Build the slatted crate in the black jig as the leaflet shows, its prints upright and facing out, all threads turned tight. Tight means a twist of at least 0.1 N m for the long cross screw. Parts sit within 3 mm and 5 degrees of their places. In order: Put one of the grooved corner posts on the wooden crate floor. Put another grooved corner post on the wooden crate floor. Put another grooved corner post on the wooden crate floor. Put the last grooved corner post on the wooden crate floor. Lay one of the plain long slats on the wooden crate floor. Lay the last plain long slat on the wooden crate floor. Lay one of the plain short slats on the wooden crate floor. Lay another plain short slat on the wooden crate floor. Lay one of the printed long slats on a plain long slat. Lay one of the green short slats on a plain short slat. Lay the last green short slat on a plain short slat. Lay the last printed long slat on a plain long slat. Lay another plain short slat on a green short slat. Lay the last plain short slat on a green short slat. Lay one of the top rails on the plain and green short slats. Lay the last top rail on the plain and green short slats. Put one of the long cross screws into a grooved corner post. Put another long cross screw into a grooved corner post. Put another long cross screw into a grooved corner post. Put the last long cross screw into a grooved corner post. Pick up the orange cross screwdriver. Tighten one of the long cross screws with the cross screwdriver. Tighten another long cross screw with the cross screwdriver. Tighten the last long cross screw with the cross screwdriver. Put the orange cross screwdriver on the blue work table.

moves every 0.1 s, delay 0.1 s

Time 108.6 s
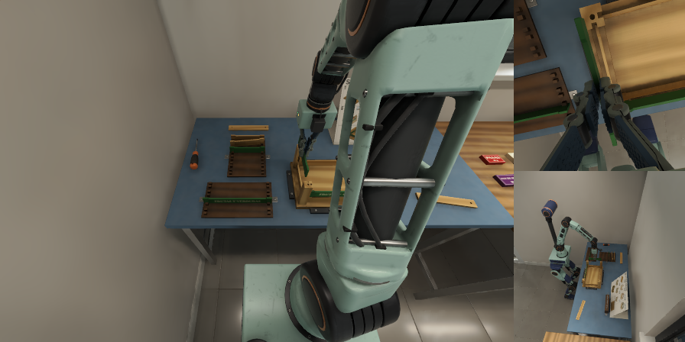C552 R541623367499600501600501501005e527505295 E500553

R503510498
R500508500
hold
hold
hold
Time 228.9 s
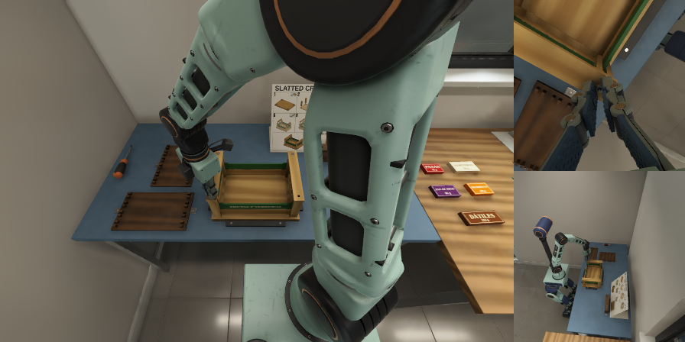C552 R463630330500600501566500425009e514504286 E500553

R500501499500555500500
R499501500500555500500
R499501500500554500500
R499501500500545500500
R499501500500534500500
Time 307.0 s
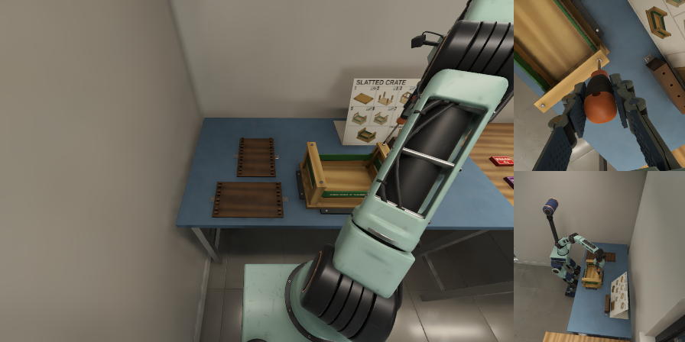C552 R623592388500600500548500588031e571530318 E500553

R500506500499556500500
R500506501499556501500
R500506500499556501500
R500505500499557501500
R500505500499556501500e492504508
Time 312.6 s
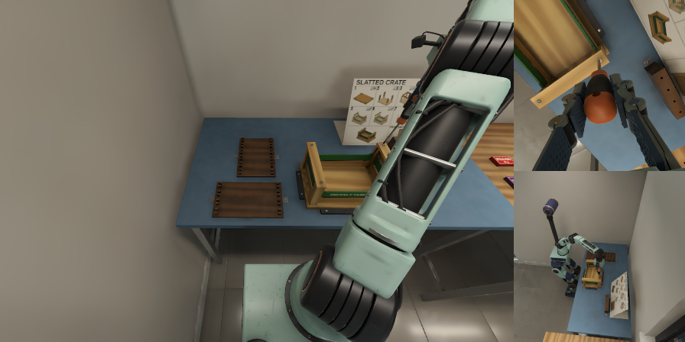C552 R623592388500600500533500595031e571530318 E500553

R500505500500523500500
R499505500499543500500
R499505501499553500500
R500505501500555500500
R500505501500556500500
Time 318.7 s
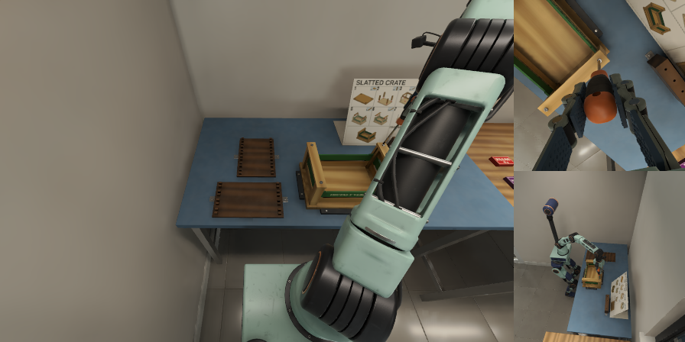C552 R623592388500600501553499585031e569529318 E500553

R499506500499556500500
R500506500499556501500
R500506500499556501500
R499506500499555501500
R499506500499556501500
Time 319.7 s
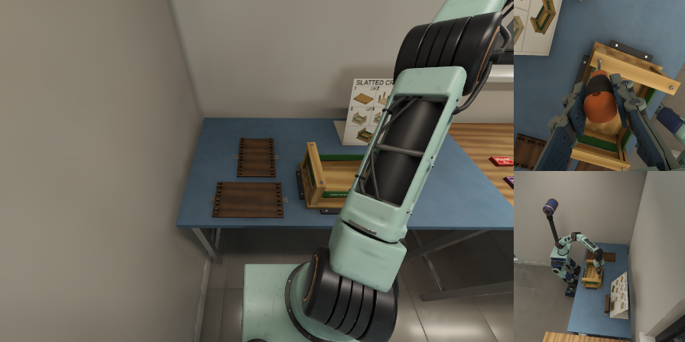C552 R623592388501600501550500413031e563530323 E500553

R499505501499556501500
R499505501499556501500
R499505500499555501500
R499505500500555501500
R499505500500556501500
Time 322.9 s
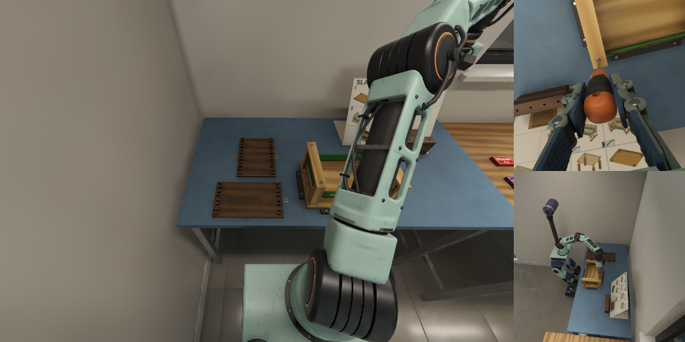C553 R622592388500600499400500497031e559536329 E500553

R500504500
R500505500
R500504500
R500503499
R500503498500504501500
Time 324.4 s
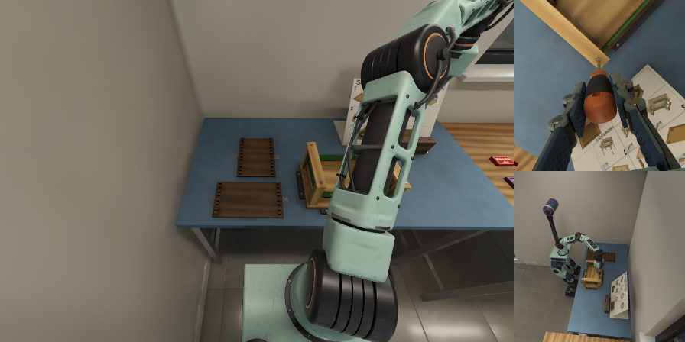C552 R623593388501600501415500553031e557537330 E500553

R499495500499491501500
R499494499499477500500
R500497499500463500500
R501499500500456500500
R501500500500453500500
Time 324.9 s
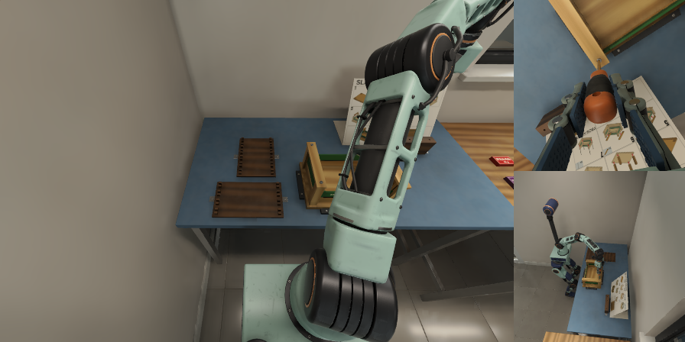C552 R622592388500600500403500523031e559536329 E500553

R500500500500455500500e501498498
R500499500500455500500
R499500500500455500500
R500500500500456500500
R500500500500463501500
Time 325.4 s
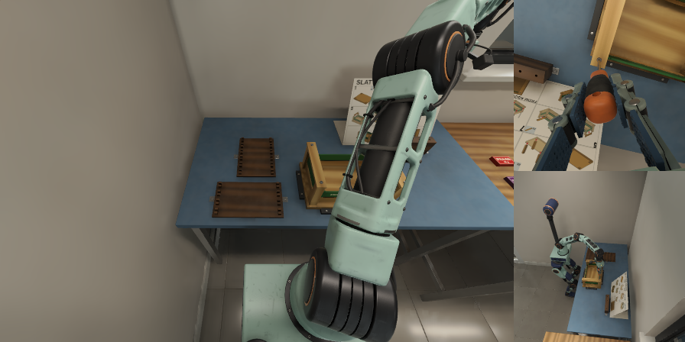C552 R623592388501600500419500441031e560534327 E500553

R500499500500472501500
R500500499500485500500
hold
R499500501500499500500
R500499501
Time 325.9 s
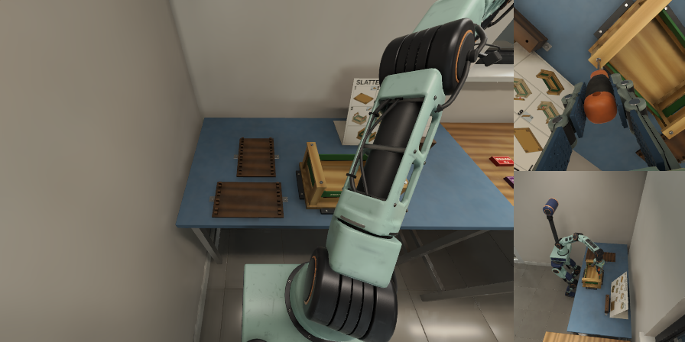C552 R623592388500600500451500413031e561533326 E500553

hold
hold
R500501500
R499502500
R499505500
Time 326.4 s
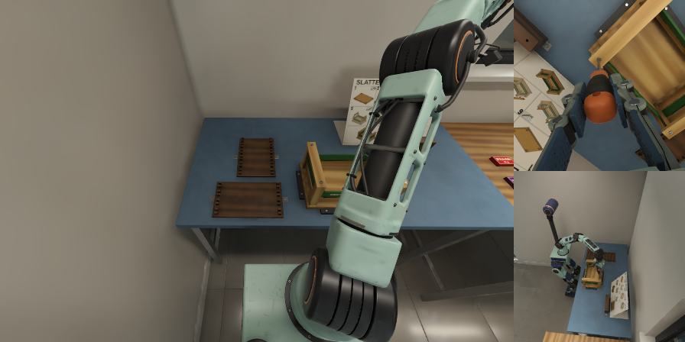C552 R623592388500600500451500413031e561534326 E500553

R500506500500503500500
R501504500500521500500
R501503500500538500500
R501503500500538500500
R501503500500530500500
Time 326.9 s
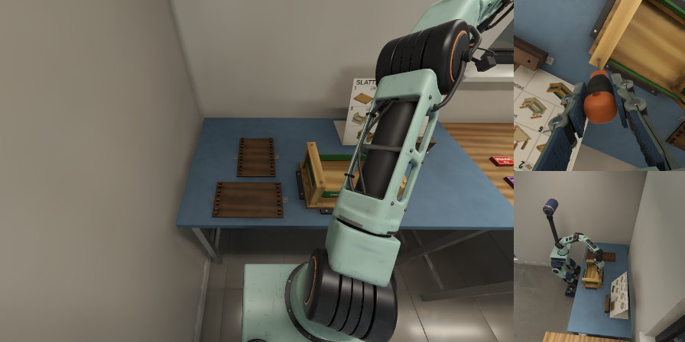C552 R623593388500600500424500435031e560534327 E500553

R501503500499517500500
hold
hold
R501503499500501500500
hold
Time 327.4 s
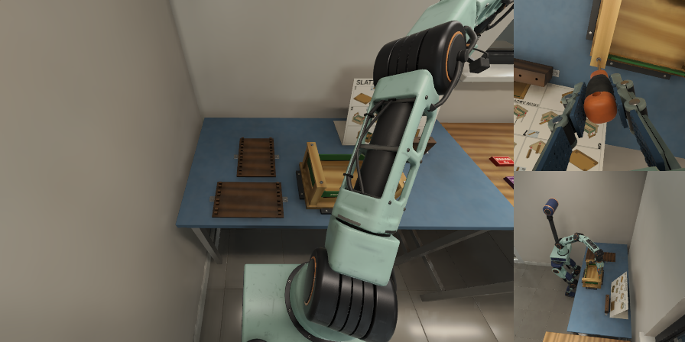C552 R623593388500600500412500453031e560535328 E500553

hold
R500503500499521499500
R501503500499540500500e495507507
R501503500499540500500
R500503500499531500500
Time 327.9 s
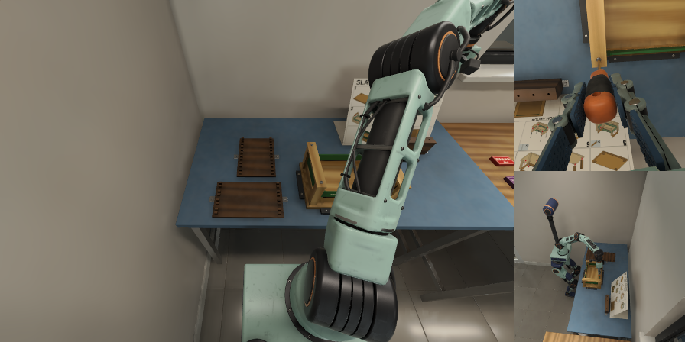C552 R623593388500600501401500487031e559535329 E500553

R500503500499518499500
hold
hold
hold
R501498499499497500500
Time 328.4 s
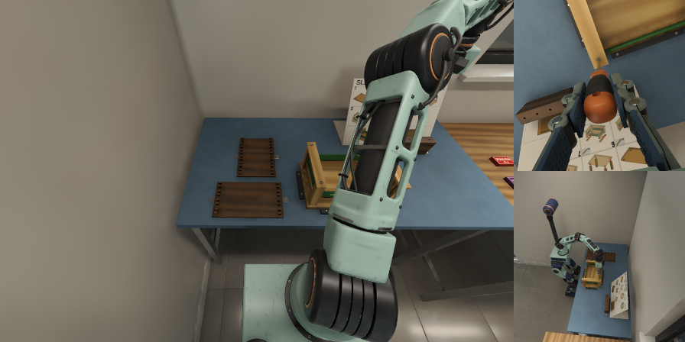C552 R623593388500600500400500509031e558536330 E500553

R501495499499492500500
R500494499500477500500
R500497500500462500500
R500500500500456500500
R500500500500455500500
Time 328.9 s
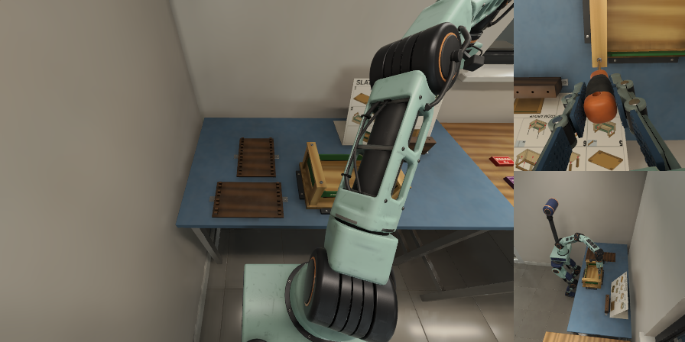C552 R623592388500600500406500467031e560535329 E500553

R500499500500455500500
R500499500500454500500
R500500500500454500500
R500500500500456500500
R499499500500463500500
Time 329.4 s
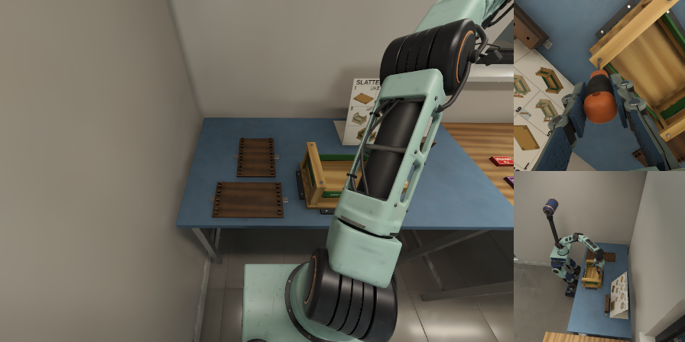C552 R623592388500600500463500407031e561533326 E500553

R500500500500472501500
R500500499500484501500
R500500500500495500500
hold
hold
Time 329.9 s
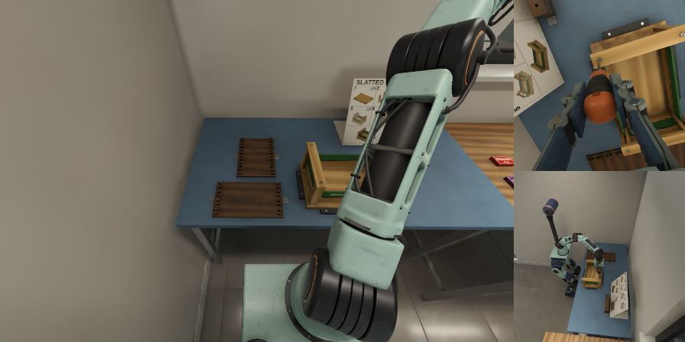C552 R623592388500600500496500400031e563533325 E500553

R500501499
R500503499
R500505499
R500506500500503500500e496502503
R500504500500520500500
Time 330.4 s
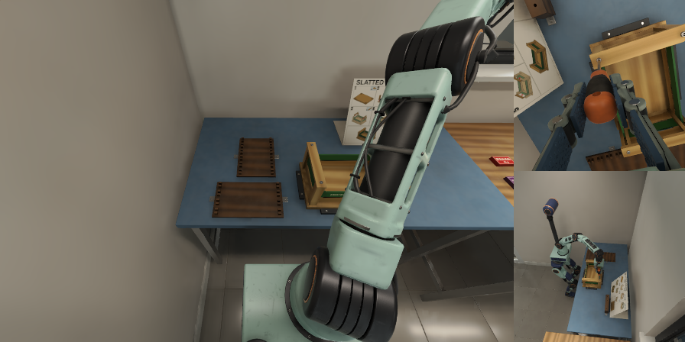C552 R623593388500600500496500400031e562532325 E500553

R501503501499538500500
R501503501499539500500
R501503500500531499500
R500503500500517499500
hold
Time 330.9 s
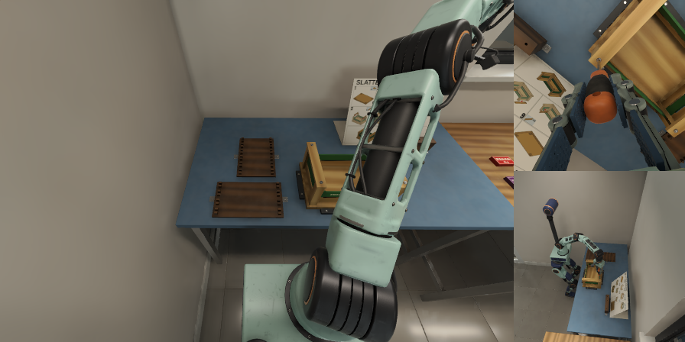C552 R623593388500600500445500417031e561534327 E500553

hold
R501503500500501500500
hold
hold
R501503500500521500500
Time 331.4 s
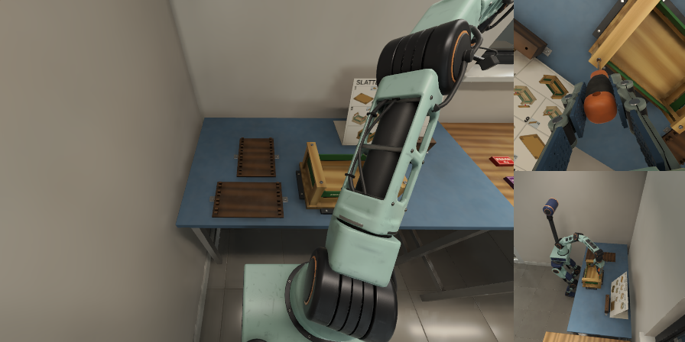C552 R623593388500600500443500418031e561534327 E500553

R501503500500540500500
R501503501499540499500
R500503501499530499500
R501503500499517499500
R501502500500507500500
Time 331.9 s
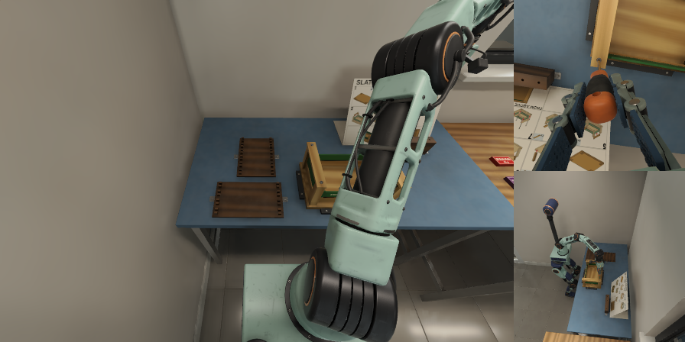C552 R623593388500600500408500460031e560535328 E500553

hold
hold
R500502500499520499500
R500502500499539499500
R501502500500541500500
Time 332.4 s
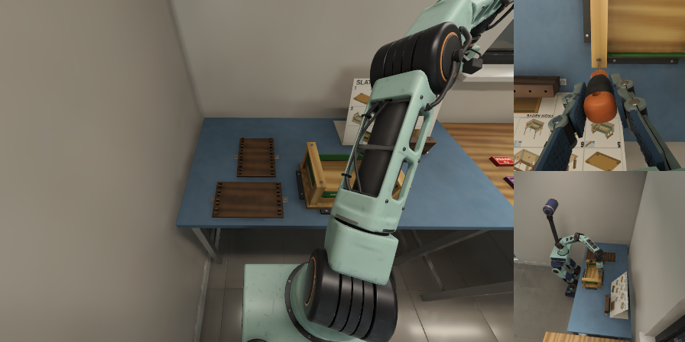C552 R623593388500600500402500481031e560535329 E500553

R501502499500531500500e496505505
R501502500499517500500
R500502500499507499500
hold
hold
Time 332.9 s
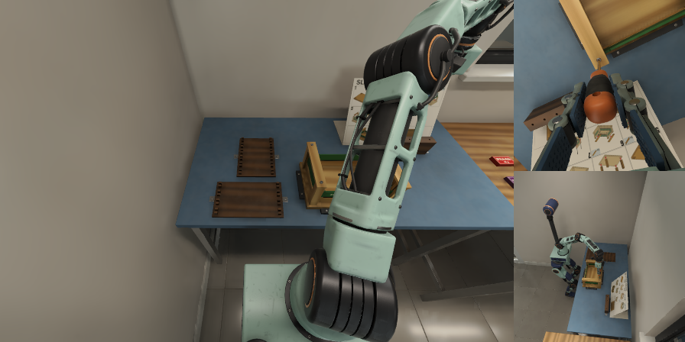C552 R623593388500600500402500519031e558537330 E500553

R501498500499497500500
R501494500499491500500
R500494499500477500500
R499497499500463500500
R500499500500456500500
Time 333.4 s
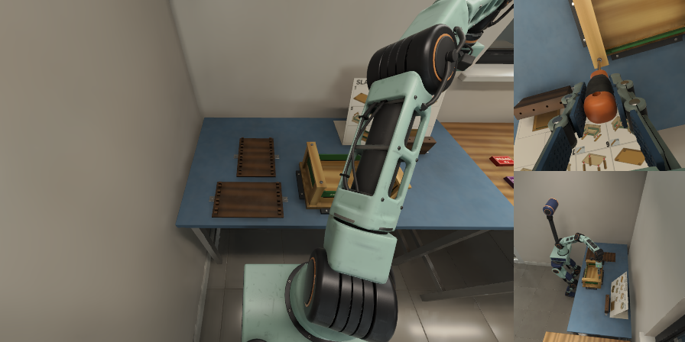C552 R623592388500600500400500495031e559536329 E500553

R501500500500454500500
R500500500500454500500
R499500500500454500500
R500500500500455500500
R500500500500455500500
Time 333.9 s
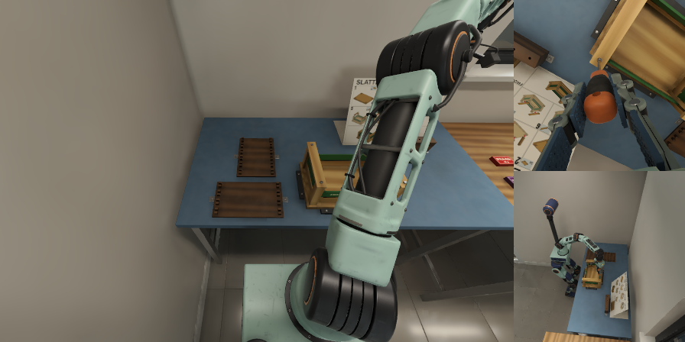C552 R623592388501600500439500421031e561534327 E500553

R500499500500463500500
R500499500500472500500
R500500500500485501500
hold
R500500500500499500500
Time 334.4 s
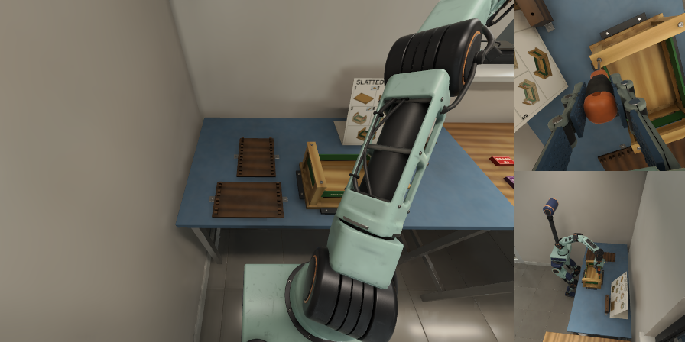C552 R623592388500600500486500401031e562533325 E500553

hold
hold
R500501500
R499503499
R499505499
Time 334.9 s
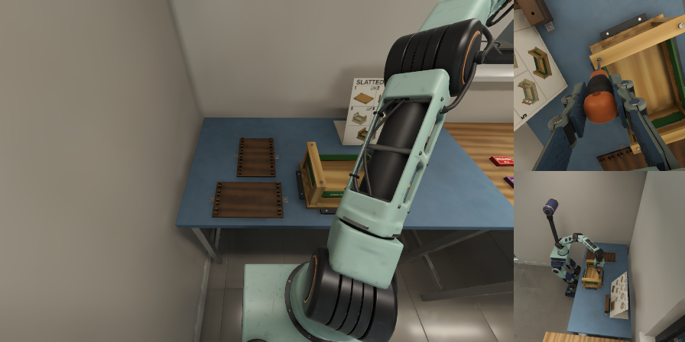C552 R623592388500600500486500401031e562533325 E500553

R500506500500503500500
R501504500500521500500
R501503501500538500500e495505507
R501503501500539500500
R500503501499531499500
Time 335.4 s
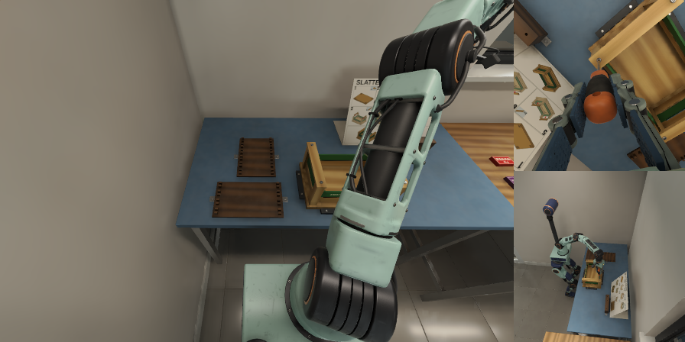C552 R623593388499600500452500412031e561534327 E500553

R500503501499518499500
R501503500
R501503500500502500500
hold
R501503500500503500500
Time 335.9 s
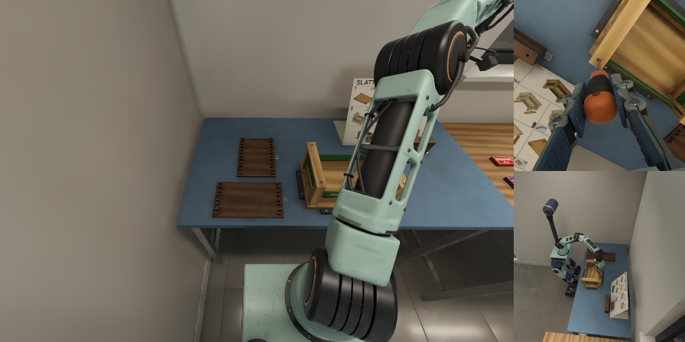C552 R623593388500600500435500424031e560534328 E500553

R501503500500513500500
R501503500500521500500
R500503500499516499500
R500503501499508499500
hold
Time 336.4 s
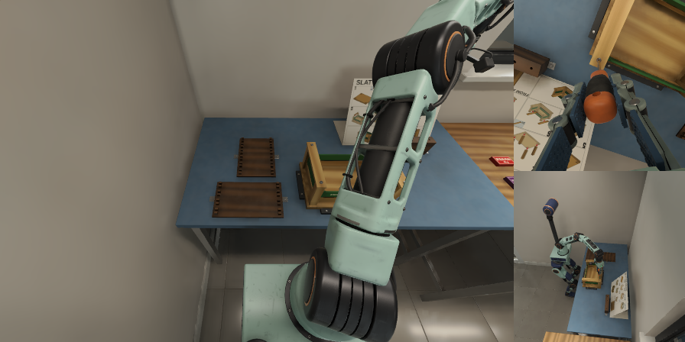C552 R623593388500600500421500438031e560535328 E500553

hold
R501502500500513500500
R501502500500523500500
R501502500500518500500
hold
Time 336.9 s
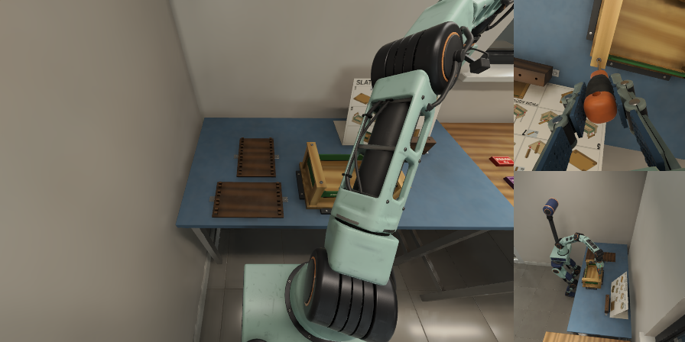C552 R623593388500600500411500454031e560535328 E500553

hold
R500502500500500499500
R500501500500498499500
R501493500499496500500
R501483500499493500500
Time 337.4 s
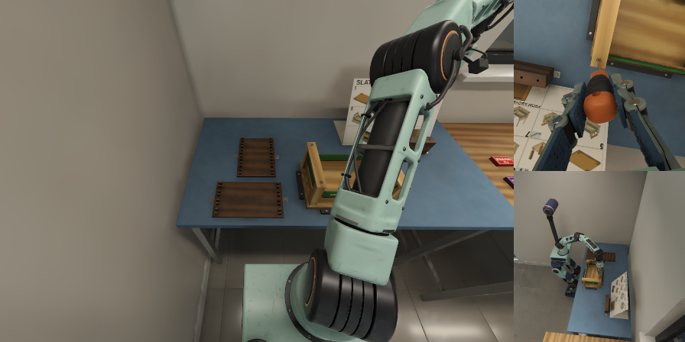C552 R623593388500600500411500454031e559535328 E500553

R500477499500487500500
R499478497501480500500
R500481495501472500500
R500484493500466500500
R500489490500464500500
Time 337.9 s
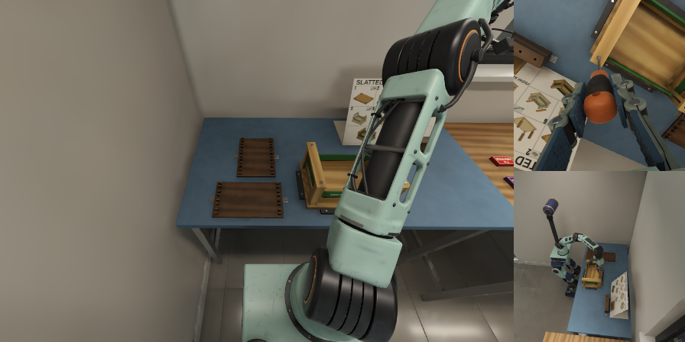C552 R623583386501600500434501425031e562533326 E500553

R499495487500464500500
R499498486500463500500
R499499487499463500500e493489492
R500500487499464500500e494490492
R499500487500463500500e495489490
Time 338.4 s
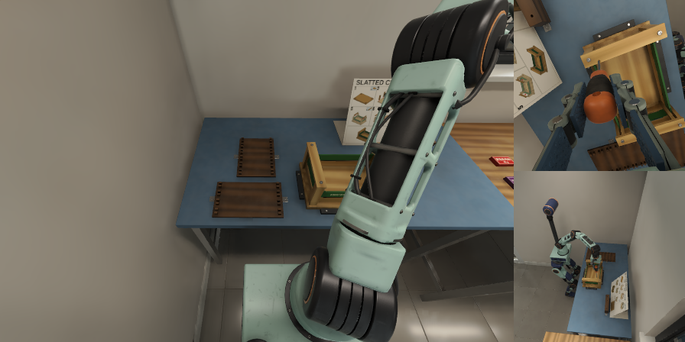C552 R623581380500600500497500400031e560527321 E500553

R499500487500464500500
R499500487500463500500
R500499487500464500500
R500499487500463500500
R500500487500463500500
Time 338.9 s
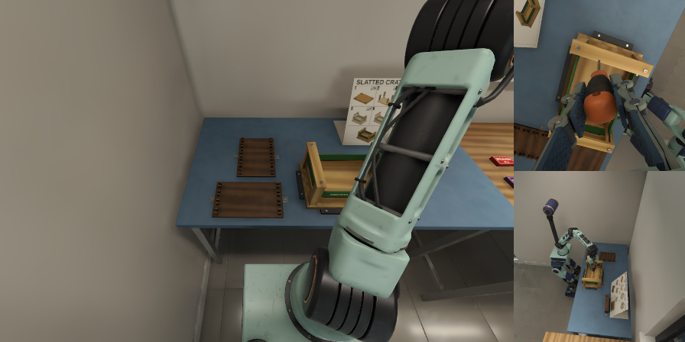C552 R622580373500600501561501421031e558520314 E500553

R499500487500463500500
R499499487499463500500
R499499487499463500500
R499500487500463500500
R500500487500463500500
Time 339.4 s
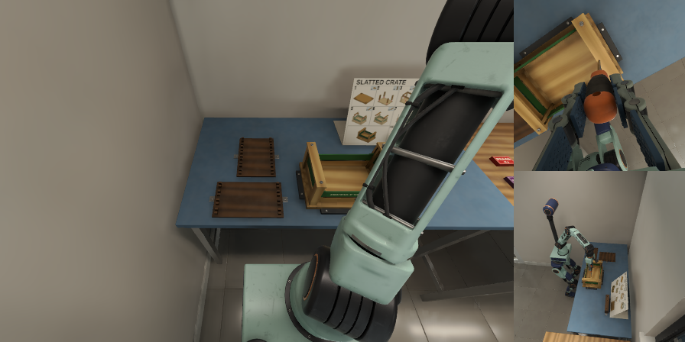C552 R622580366500600500598500479031e558515307 E500553

R500499487500463500500
R500500487500463500500
R499500487500464500500
R499499487500464500500
R499500488500463500500
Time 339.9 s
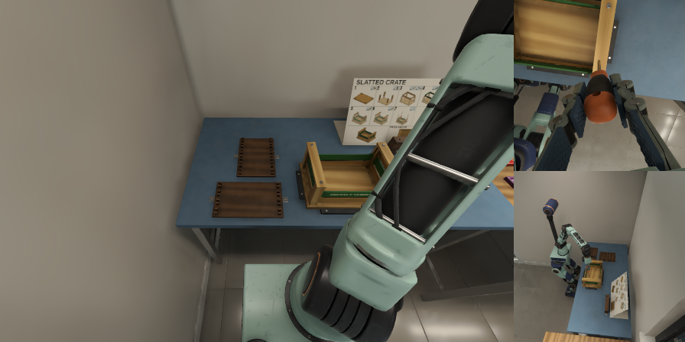C552 R622580359500600500589500546031e558511300 E500553

R500500488500463500500
R500499487500463500500
R499499487500463500500
R499500487500463500500
R499500487500464500500
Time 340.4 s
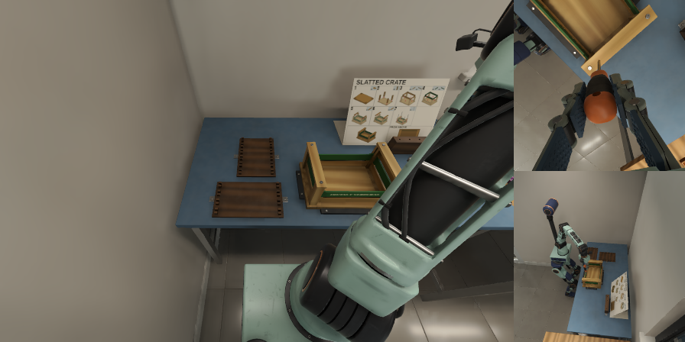C552 R622580352500600500538500592031e557508293 E500553

R500500486500466500500
R500500486500467500500
R499503486500468500500
R499506487500468500500
R500510490500473500500
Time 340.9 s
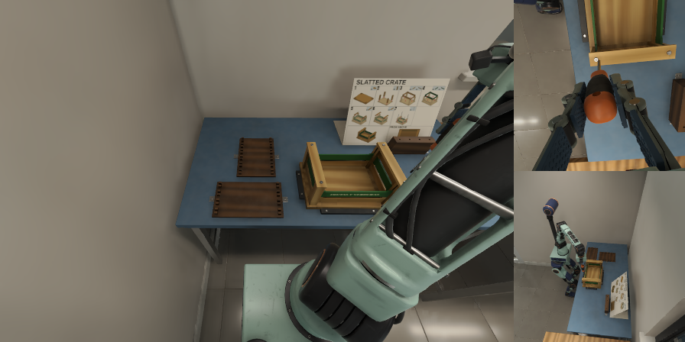C552 R621582344500600500476500597031e556505286 E500553

R500514494500480500500
R500517498500487500500
R500516499500492499500
R500510499
R499503500500499500500
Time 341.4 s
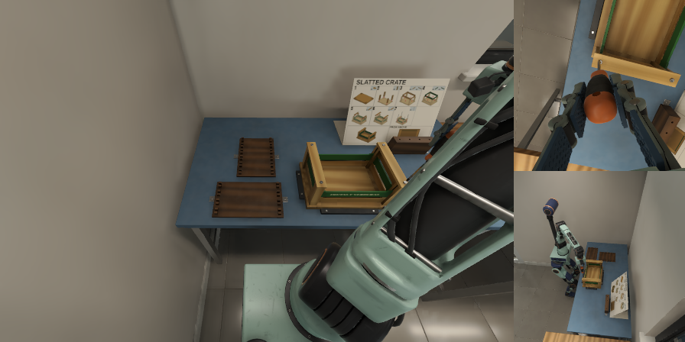C552 R621589342501600500449500586031e556504285 E500553

hold
R500499500
R501500500
R503501502
R504503504
R503503504
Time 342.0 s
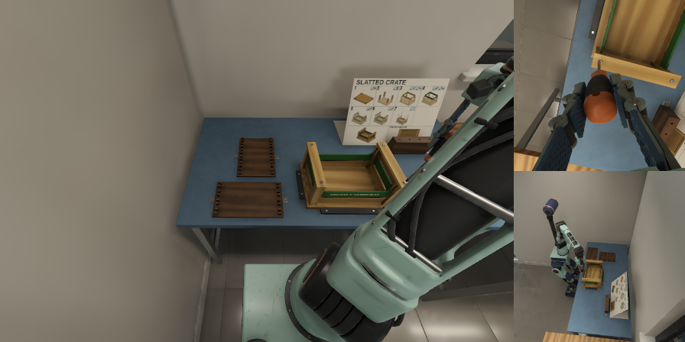C552 R622590342500600500449500586031e557505285 E500553

R502503502
R501503501
R500504500
R500504500e498500503
R500504499500504500500
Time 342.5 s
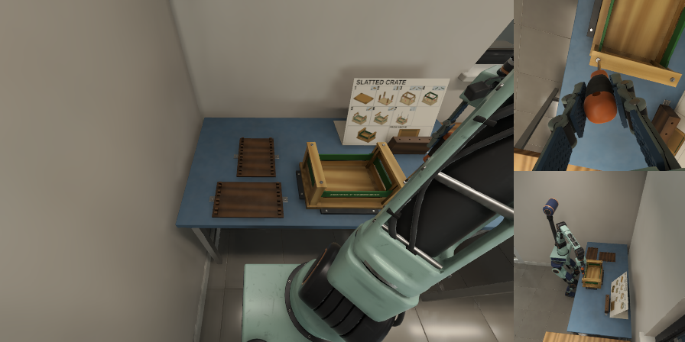C552 R623592344500600500449500586031e558505286 E500553

R499504499500524500500
R499502499500545500500
R499502500500556501500
R500502500500558501500
R499502500500558501500
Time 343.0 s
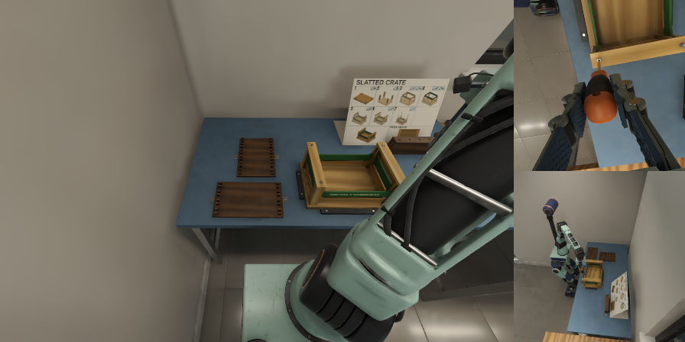C552 R623593343501600500502500600031e556505288 E500553

R499502500500558501500
R499502501500558501500
R499502501500558501500
R499502501500557501500
R500502500501557501500
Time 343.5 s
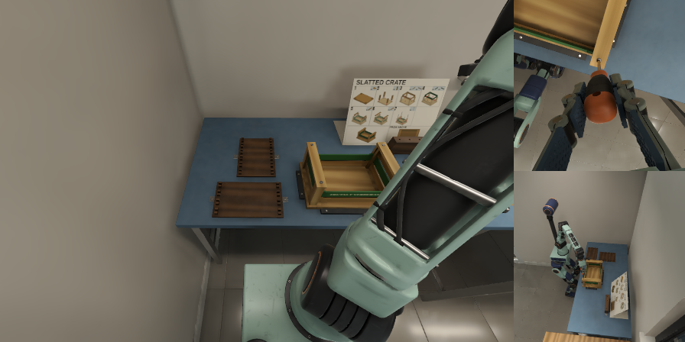C552 R623593343501600500589499545031e554506291 E500553

R500502500501558501500
R499502501501558501500
R499502502500558500500e493503510
R499502501501557500500
R500502501501558500500
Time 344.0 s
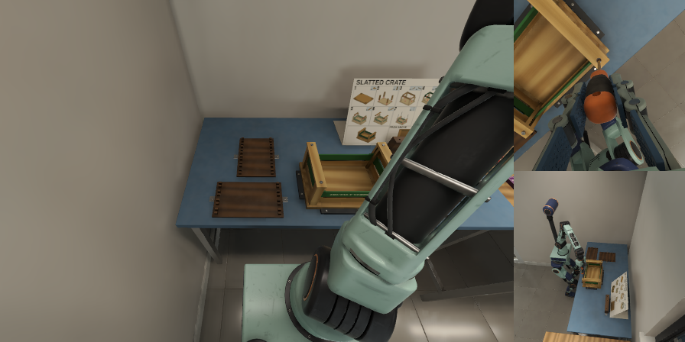C552 R623593343501600499582499443031e551507294 E500553

R501502501501558501500
R501502501501557500500
R500502501501557500500
R500502501501559499500
R500502501500559500500e491504513
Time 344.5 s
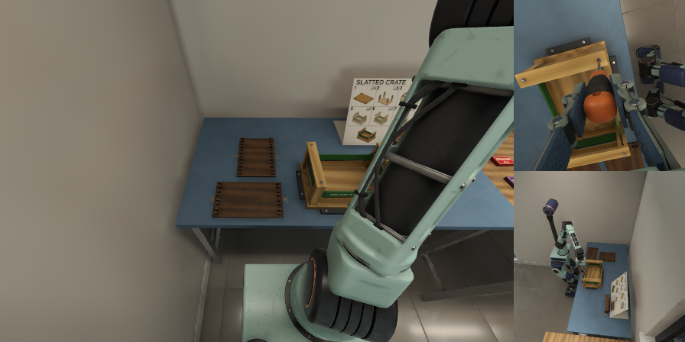C552 R623593343500600500490500401031e549508299 E500553

R500502501500558500500
R500502501500558500500
R500502501500557499500
R500502501500558500500
R500502500500559500500
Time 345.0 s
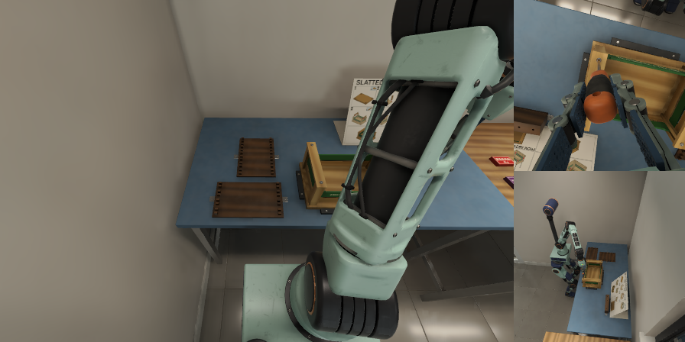C552 R623593343500600500408500462031e545511305 E500553

R500501500500556500500e490511518
R500501501500547500500
R500501501499534500500
R500497501
R500493500500498500500
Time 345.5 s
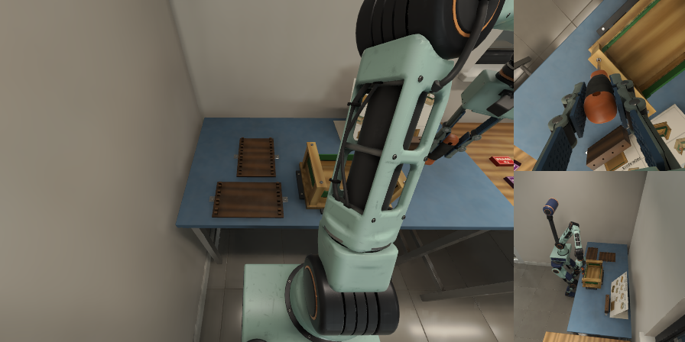C552 R623593343500600500413500550031e541515313 E500553

R500494499500475500500
R500498499500456500500
R500500500500447500500
R500499500500447500500
R500499500500447500500
